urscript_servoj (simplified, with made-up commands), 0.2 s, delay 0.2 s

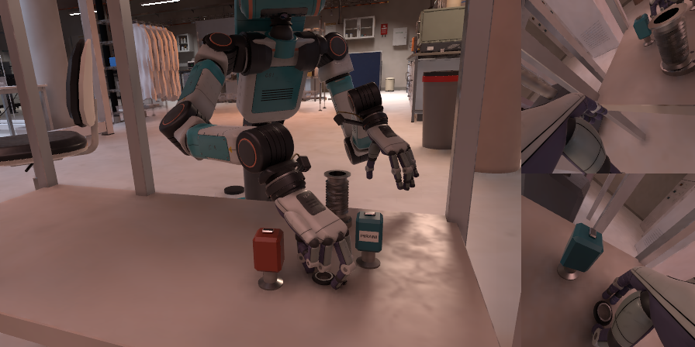R joints 76 33 -41 62 55 -57 -8, 799 -267 464, -1 0 -100, 94 34 0, 42, tips 16 19 121, 24 76 123, 6 76 122, -8 30 75, -17 31 66. L joints 40 11 -28 126 -1 -101 30, 564 75 499, 0 0 -100, -100 0 0, 93, tips 15 10 122, 21 -103 119, 4 -105 123, -13 -106 119, -28 -101 98. Torso joints 37. Camera 1231 -558 777, -88 39 -27, 42 91 -5
right: servoj([1.3284, 0.5790, -0.7203, 1.0823, 0.9662, -0.9986, -0.1331])
right: rq_move(141)
right: set_thumb([0.016, 0.019, 0.121])
right: set_index([0.024, 0.076, 0.123])
right: set_middle([0.006, 0.076, 0.122])
right: set_ring([-0.008, 0.030, 0.075])
right: set_little([-0.017, 0.031, 0.066])
left: servoj([0.6939, 0.2006, -0.4972, 2.1922, -0.0214, -1.7542, 0.5288])
left: rq_move(0)
left: set_thumb([0.015, 0.010, 0.122])
left: set_index([0.021, -0.103, 0.119])
left: set_middle([0.004, -0.105, 0.123])
left: set_ring([-0.013, -0.106, 0.119])
left: set_little([-0.028, -0.101, 0.098])
set_torso([0.037])

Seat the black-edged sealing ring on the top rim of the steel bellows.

right: servoj([1.3272, 0.5748, -0.7210, 1.0771, 0.9653, -0.9919, -0.1362])
right: rq_move(159)
right: set_thumb([0.015, 0.021, 0.122])
right: set_index([0.024, 0.072, 0.123])
right: set_middle([0.006, 0.073, 0.123])
right: set_ring([-0.009, 0.031, 0.078])
right: set_little([-0.018, 0.032, 0.070])
left: servoj([0.6962, 0.2005, -0.4951, 2.1910, -0.0206, -1.7553, 0.5285])
